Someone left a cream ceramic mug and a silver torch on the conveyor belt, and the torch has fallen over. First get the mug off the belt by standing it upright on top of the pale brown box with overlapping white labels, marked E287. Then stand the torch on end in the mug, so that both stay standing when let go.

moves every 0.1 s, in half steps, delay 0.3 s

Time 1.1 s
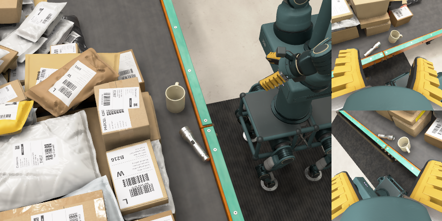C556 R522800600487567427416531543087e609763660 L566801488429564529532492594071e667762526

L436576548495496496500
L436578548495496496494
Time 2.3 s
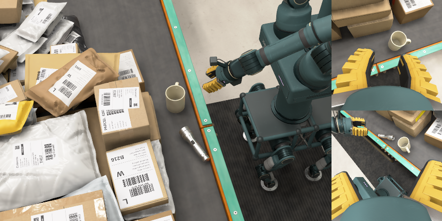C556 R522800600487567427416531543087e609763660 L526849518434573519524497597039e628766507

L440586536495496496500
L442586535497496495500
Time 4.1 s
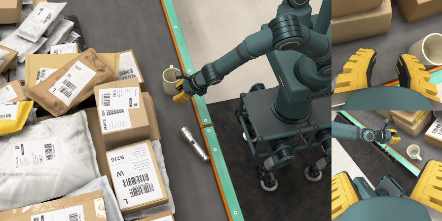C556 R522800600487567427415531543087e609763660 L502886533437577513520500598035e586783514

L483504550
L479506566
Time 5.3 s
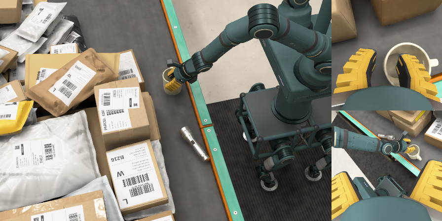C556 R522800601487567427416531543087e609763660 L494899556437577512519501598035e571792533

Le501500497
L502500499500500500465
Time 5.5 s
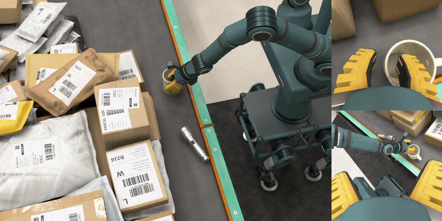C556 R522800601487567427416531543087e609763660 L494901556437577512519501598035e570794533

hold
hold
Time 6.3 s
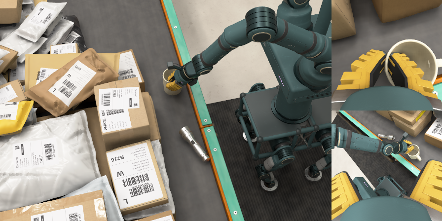C556 R522800600487567427415531543087e609763660 L494901556437577512519501598003e570794533

L500468500
L498440497
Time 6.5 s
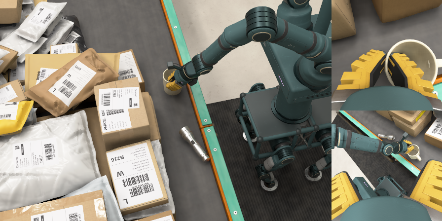C556 R522800601487567427415531543087e609763660 L494900556437577512519501598002e570794533

L497420490503500501500
L490402483503496501500
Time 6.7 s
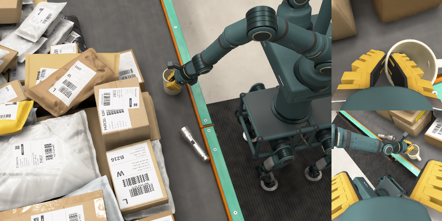C556 R522800600487567427416531543087e609763660 L494898556437577512519501598002e571792533

L487392478500492500500
L487384478500490500500
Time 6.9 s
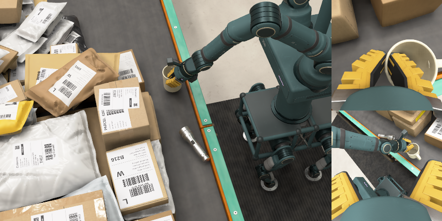C556 R522800601487567427415531543087e609763660 L494890555437577512519501598002e576787534

L488384477501488502500
L486384473501486502500
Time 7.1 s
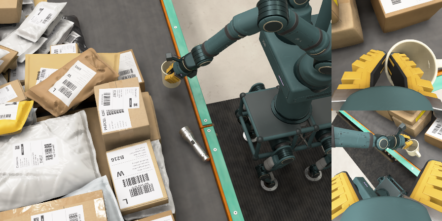C556 R522800600487567427415531543087e609763660 L493882554437577511518500598002e578784535

L484386474500484500500
L483384473500484500500
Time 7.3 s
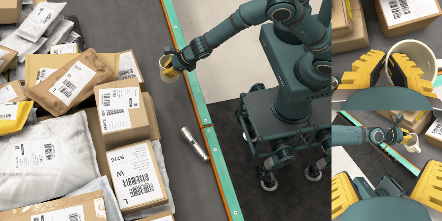C556 R522800601487567427415531543087e609763660 L492870551436577509514500599002e584778540

L483390468500486500500
L477394455500486500500
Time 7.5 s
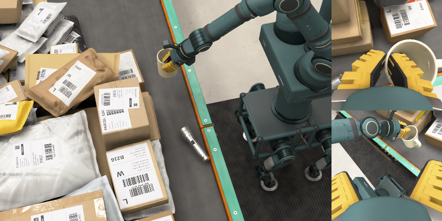C556 R522800600488567427415531543087e609763660 L490856548436577505508500600002e592772549

L471398448500486500500
L465410439501486502500
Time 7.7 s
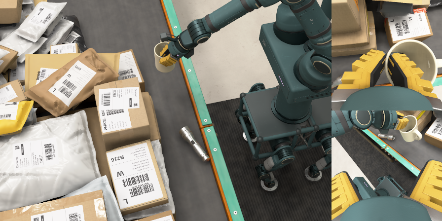C556 R522800601487567427415531543087e609763660 L489844545436577502503500600002e596770553

L461418428501486502500
L457438414500486500500
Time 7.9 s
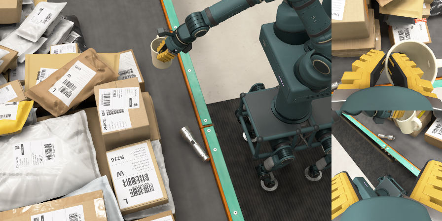C556 R522800600487567427415531543087e609763660 L486834539436577499498500600002e596770555

L452454405500486500500
L448476403501486502500
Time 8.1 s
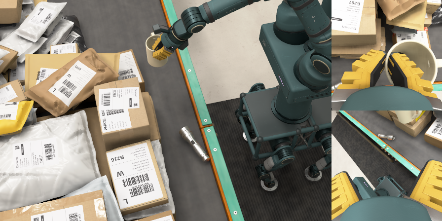C556 R522800601487567427416531543087e609763660 L482825532436577496493500600002e594772554

L445488398499486503500
L445498398499486503500
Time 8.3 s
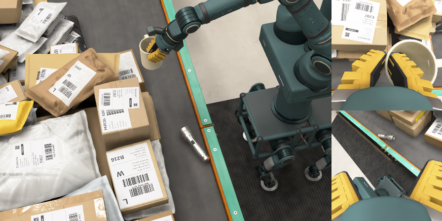C556 R522800600487567427416531543087e609763660 L477820523437577492488500599002e588775551

L446502399501488502500
L452508410501490502500
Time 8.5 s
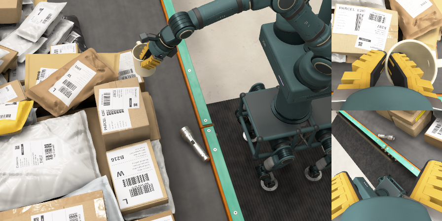C556 R522800601487567427416531543087e609763660 L471819512437577489483500599002e581780546

L458516420
L473524448
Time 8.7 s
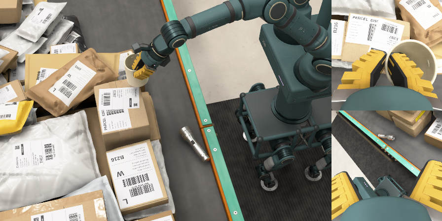C556 R522800600487567427416531543087e609763660 L466820502438577486478500598002e574787540

L486526473
L496516493
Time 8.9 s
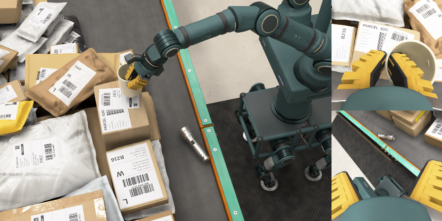C556 R522800600487567427416531543087e609763660 L461821493438577485476500597002e569795533

hold
hold
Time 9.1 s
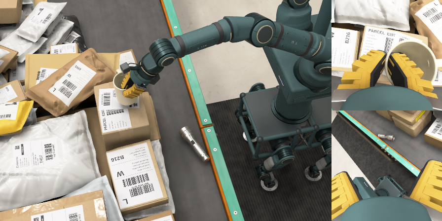C556 R522800600487567427416531543087e609763660 L459825490438577485476500597002e567799531

hold
hold
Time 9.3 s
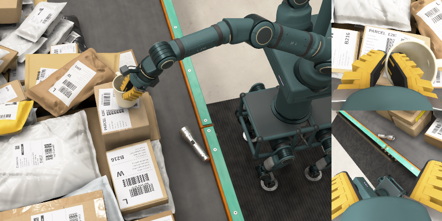C556 R522800601487567427415531543087e609763660 L459826489437576484476500597002e567799530

hold
L501496502
hold
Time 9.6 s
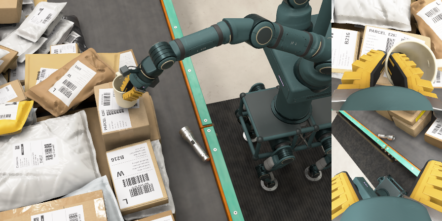C556 R522800600487567427415531543087e609763660 L459825489437576484476500597002e567799530

hold
hold
L502510499
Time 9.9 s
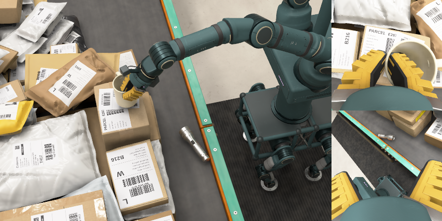C556 R522800600487567427416531543087e609763660 L459825489437576485476500597002e567799531

L502522499
L500528500
L500524500
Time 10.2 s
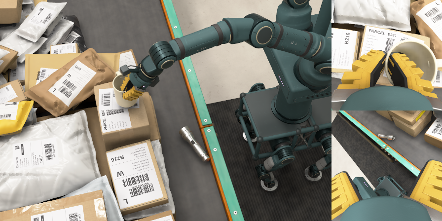C556 R522800600487567427416531543087e609763660 L459825489437576484476500597002e567798531

L502516499
hold
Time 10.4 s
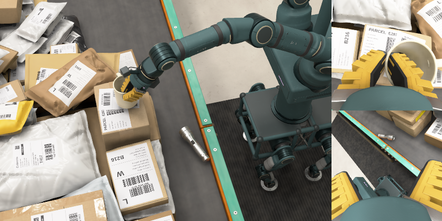C556 R522800600487567427416531543087e609763660 L459828489437576484476500597002e567798531

hold
hold
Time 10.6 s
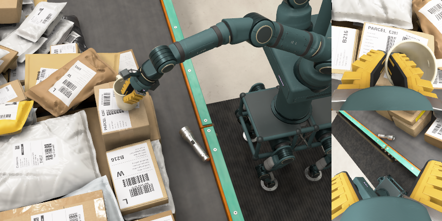C556 R522800600487567427416531543087e609763660 L459830489437576484476500597002e567798532

L498504501500498500522
hold
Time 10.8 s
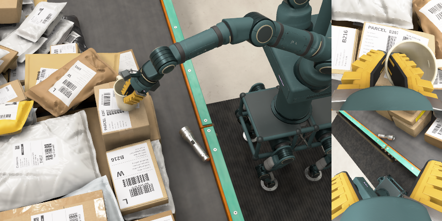C556 R522799601487567427415531543087e609763660 L459831489437576484476500597002e567798532

hold
L500504500
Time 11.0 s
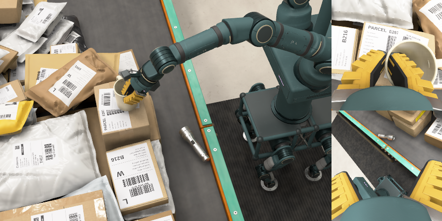C556 R522800601487567427415531543087e609763660 L459831489437576484476500597002e567798532

hold
hold
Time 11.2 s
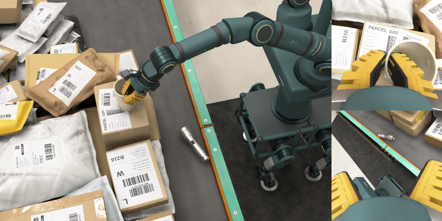C556 R522800601487567427415531543087e609763660 L459831489437576484475500597018e567798532

hold
hold
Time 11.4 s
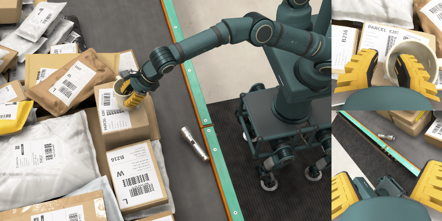C556 R522800600487567427416531543087e609763660 L459831489437576484475500597030e567798532

hold
hold
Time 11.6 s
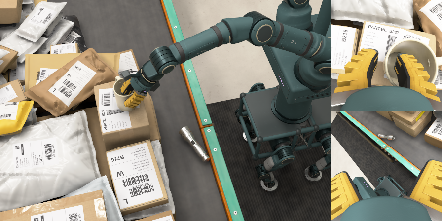C556 R522800601487567427415531543087e609763660 L459831489437576484475500597030e567798532

L499500498
hold
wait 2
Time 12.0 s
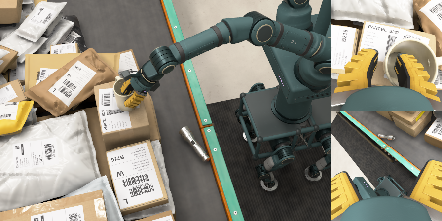C556 R522800601487567427415531543087e609763660 L459831489437576484475500597030e567798532

L503482501
L507462500
L523440503501502497500
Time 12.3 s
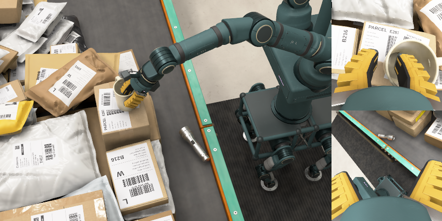C556 R522800600487567427415531543087e609763660 L459831489437576484475500597030e567798532

L540434504500506496500
L569450505498516492500
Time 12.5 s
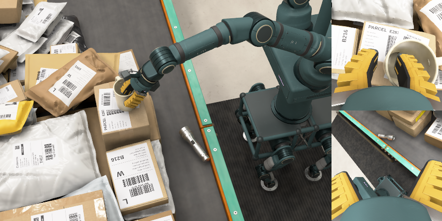C556 R522800600487567427415531543087e609763660 L459830489437576484475500597030e567798532

L596480505495526489500
L604520505495532484500
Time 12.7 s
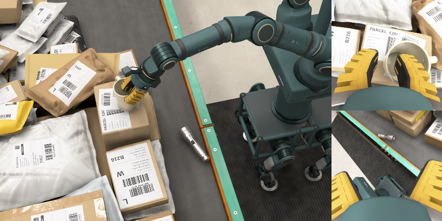C556 R522800600487567427416531543087e609763660 L462823489438577485476500597030e570793532

L595550506496536481500
L579576503495536480500
